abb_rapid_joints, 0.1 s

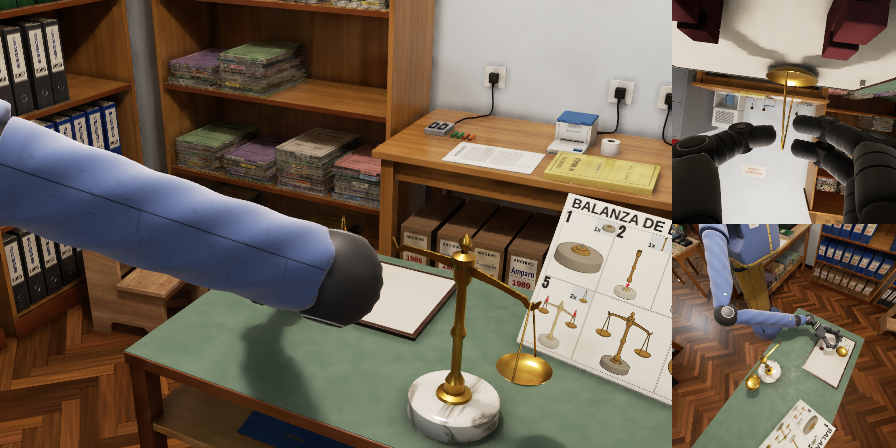R joints 60 37 -100 92 29 -46 -23, 988 -126 948, 95 12 -29, -14 99 -8, 16, tips 0 -20 159, 15 18 160, -15 19 160. Torso joints 858. Base. Camera -166 -1076 1670, 71 57 -41, 63 -78 0
MoveAbsJ [60.0,37.4,-99.6,92.2,29.4,-46.0,-23.2], vmax, fine, tool0;
g_MoveTo 16.4;
Set_thumb [0.0,-20.1,158.6];
Set_index [15.2,18.5,160.2];
Set_middle [-15.2,19.0,159.9];
Set_torso [857.8];
Set_base [0.0,0.0,0.0];

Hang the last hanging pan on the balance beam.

MoveAbsJ [59.8,36.8,-99.3,91.2,29.7,-46.0,-22.9], vmax, fine, tool0;
Set_thumb [0.0,-20.9,158.0];
Set_index [15.2,18.8,160.6];
Set_middle [-15.2,19.1,159.9];
